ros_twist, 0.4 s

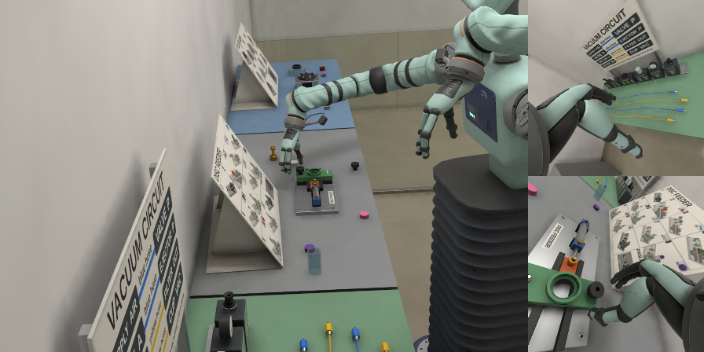R 543 -315 66, 0 0 -100, 63 78 0, 53, tips 23 0 102, 20 66 106, 6 66 105. L 398 463 443, 0 0 -100, -82 -57 0, 81, tips 13 10 103, 18 -89 104, 3 -90 105. Base. Camera 827 1510 922, -10 -90 -43, -99 14 -7

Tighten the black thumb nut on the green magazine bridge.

right_twist: {linear: {x: -0.057, y: 0.017, z: -0.001}, angular: {x: 0.00, y: 0.00, z: 0.00}}
right_gripper: {position: 0.041}
right_thumb: {thumb_x: -0.020, thumb_y: 0.029, thumb_z: 0.005}
right_index: {index_x: 0.000, index_y: 0.000, index_z: 0.000}
right_middle: {middle_x: 0.000, middle_y: 0.000, middle_z: 0.000}
left_twist: {linear: {x: 0.003, y: 0.002, z: -0.002}, angular: {x: 0.00, y: 0.00, z: 0.00}}
left_gripper: {position: 0.081}
left_thumb: {thumb_x: 0.000, thumb_y: 0.000, thumb_z: 0.000}
left_index: {index_x: 0.000, index_y: 0.000, index_z: 0.000}
left_middle: {middle_x: 0.000, middle_y: 0.000, middle_z: 0.000}
cmd_vel: {linear: {x: 0.000, y: 0.000}, angular: {z: 0.002}}
